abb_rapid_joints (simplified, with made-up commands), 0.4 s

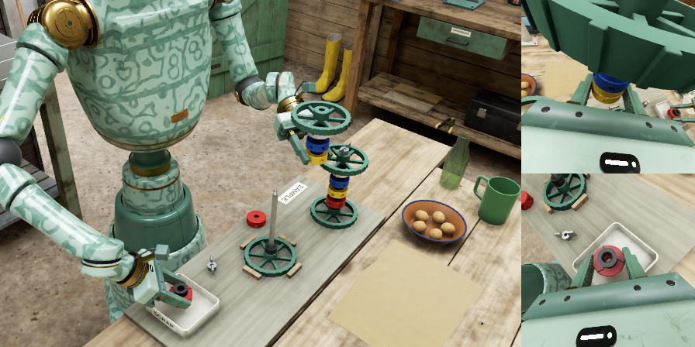R joints 30 54 -50 76 120 -48 -59, 483 -315 64, 37 60 -71, 84 -54 -1, 50. L joints 22 6 -28 111 23 -66 28, 557 44 284, 84 -38 -38, -42 -91 -1, 51. Torso joints 414. Base. Camera 1066 -804 939, -50 64 -59, 76 64 5
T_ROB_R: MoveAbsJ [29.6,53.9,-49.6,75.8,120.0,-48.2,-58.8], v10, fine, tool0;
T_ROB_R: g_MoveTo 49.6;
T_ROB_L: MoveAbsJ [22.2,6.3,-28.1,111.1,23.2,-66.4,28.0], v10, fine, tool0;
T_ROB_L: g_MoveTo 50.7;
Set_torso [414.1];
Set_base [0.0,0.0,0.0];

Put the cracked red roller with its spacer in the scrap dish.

T_ROB_R: MoveAbsJ [28.3,49.7,-48.3,69.6,121.0,-48.7,-64.2], v80, fine, tool0;
T_ROB_R: g_MoveTo 64.6;
T_ROB_L: MoveAbsJ [22.1,6.3,-28.1,111.4,23.1,-66.4,28.1], v10, fine, tool0;
T_ROB_L: g_MoveTo 40.9;
Set_base [-0.1,-0.1,0.0];
